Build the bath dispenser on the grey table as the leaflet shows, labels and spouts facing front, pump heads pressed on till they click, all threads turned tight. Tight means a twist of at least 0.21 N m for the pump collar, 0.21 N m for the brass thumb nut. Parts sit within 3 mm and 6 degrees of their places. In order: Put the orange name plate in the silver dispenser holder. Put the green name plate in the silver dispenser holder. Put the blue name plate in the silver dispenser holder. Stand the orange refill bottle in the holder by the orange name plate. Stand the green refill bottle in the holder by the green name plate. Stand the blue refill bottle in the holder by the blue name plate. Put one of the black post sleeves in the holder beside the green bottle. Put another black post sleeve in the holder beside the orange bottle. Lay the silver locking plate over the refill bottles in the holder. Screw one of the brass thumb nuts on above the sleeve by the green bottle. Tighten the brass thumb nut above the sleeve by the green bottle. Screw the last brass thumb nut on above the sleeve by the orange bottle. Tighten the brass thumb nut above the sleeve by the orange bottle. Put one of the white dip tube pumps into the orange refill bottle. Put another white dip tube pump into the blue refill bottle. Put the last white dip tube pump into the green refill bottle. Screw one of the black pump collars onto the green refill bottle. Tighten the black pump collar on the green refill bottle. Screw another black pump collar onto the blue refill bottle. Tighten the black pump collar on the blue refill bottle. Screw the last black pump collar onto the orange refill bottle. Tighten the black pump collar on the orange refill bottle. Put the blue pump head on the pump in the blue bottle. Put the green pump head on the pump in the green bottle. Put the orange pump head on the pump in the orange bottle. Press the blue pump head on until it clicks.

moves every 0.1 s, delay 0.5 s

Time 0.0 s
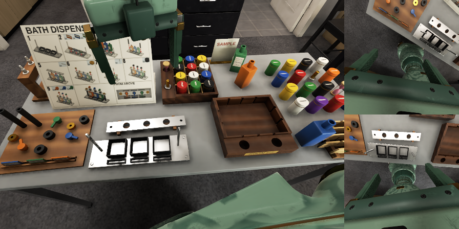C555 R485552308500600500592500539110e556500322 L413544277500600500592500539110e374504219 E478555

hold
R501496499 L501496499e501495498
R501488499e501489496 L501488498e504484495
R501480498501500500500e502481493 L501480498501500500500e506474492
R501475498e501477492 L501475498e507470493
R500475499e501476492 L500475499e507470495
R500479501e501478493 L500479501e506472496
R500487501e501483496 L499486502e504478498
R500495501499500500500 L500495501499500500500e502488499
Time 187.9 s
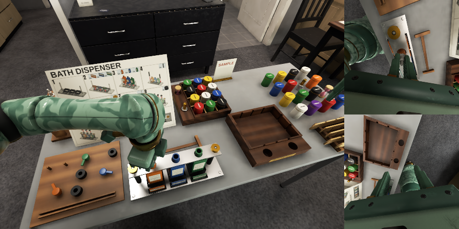C551 R603574317499600501572501430059e634529251 L482614298498600501525499597011e411566297 E500551

L500499499
L500492499
L500479499
L492469502500492500500
L477467505500478501500
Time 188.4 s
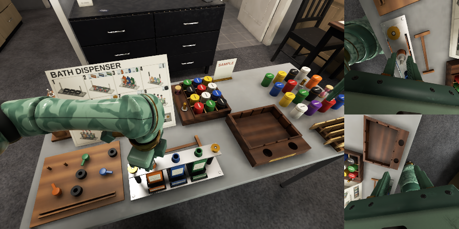C551 R603574317499600501572501430059e634529251 L482614298499600501525499597026e411566297 E500551

L462472508499464502500
L452479511499454502500
L448485514499449502500
L447489515499447503500
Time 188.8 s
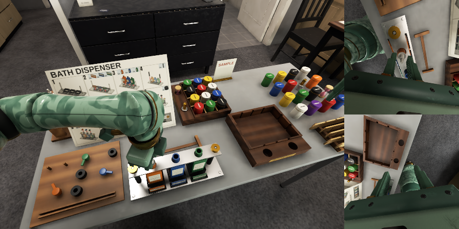C551 R603574317499600501572501430059e634529251 L482610298499600501525499597026e411563298 E500551

L448491516499447503500
L449493517498447502500
L450494519498447502500
L451495521498447501500
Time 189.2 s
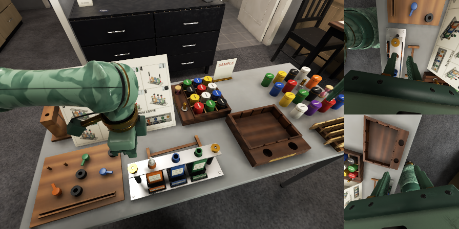C551 R603574317499600501572501430059e634529251 L468598301497600500479499598026e398548295 E500551

L453495523499448501500
L454496523498448501500
L455497525498448501500
L455498527498448500500
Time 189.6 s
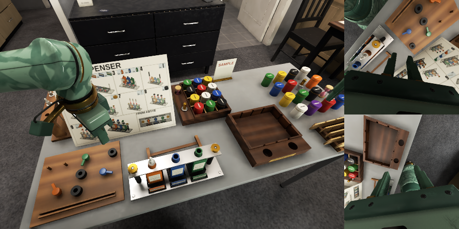C551 R603574317499600501572501430059e634529251 L447594307496600496417499556026e382540283 E500551

L456499528499448499500
L457500530499448499500
L458501532499448499500
L459503534500448499500
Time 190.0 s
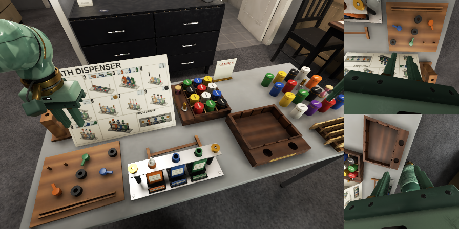C551 R603574317499600501572501430059e634529251 L427592316501600492402499482026e373537272 E500551

L459505535500448499500
L459506537501448499500
L460510538501448499500
L461515539501449499500e513502519
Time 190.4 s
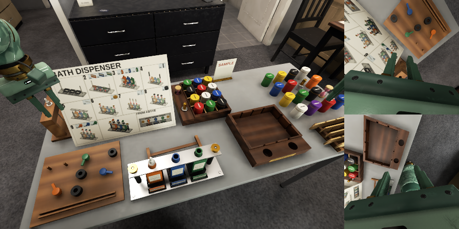C551 R603574317499600501572501430059e634529251 L408592327509599493441499419026e370536267 E500551

L467520535502456499500
L476523526502468500500
L487521514501482501500
L495511506501493501500
